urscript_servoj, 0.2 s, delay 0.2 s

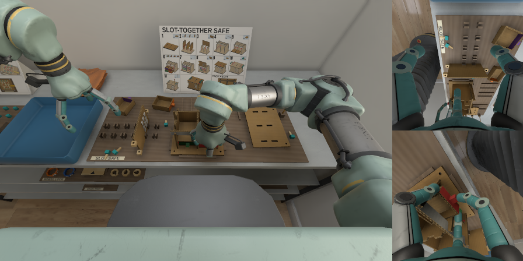R joints 78 20 -84 128 -144 123 125, 356 -42 89, 6 -1 -100, -46 88 -3, 51, tips 0 -47 146, 5 3 146, -40 25 147. L joints 98 62 -86 115 -124 122 41, 426 324 198, 0 0 -100, 87 50 0, 134, tips 0 75 147, 65 -37 146, -65 -37 146. Torso joints 376. Base. Head 0 54. Camera 98 2 561, 58 0 -82, 0 -100 0
servoj([1.3663, 0.3551, -1.4689, 2.2278, -2.5077, 2.1492, 2.1857]) # right
rq_move(164) # right
set_thumb([0.000, -0.047, 0.146]) # right
set_index([0.005, 0.003, 0.146]) # right
set_middle([-0.040, 0.025, 0.147]) # right
servoj([1.7158, 1.0881, -1.5028, 2.0083, -2.1571, 2.1249, 0.7232]) # left
rq_move(15) # left
set_thumb([0.000, 0.075, 0.147]) # left
set_index([0.065, -0.037, 0.146]) # left
set_middle([-0.065, -0.037, 0.146]) # left
set_torso([0.376])
set_base([0.000, 0.000, 0.0000])
set_head([-0.0008, 0.9510])

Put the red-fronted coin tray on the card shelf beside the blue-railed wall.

rq_move(102) # right
set_thumb([0.000, -0.059, 0.147]) # right
set_index([0.033, 0.019, 0.147]) # right
set_middle([-0.049, 0.029, 0.147]) # right
rq_move(14) # left
set_thumb([0.000, 0.075, 0.146]) # left
set_index([0.065, -0.038, 0.146]) # left
set_middle([-0.065, -0.038, 0.146]) # left
set_base([0.000, 0.000, -0.0003])
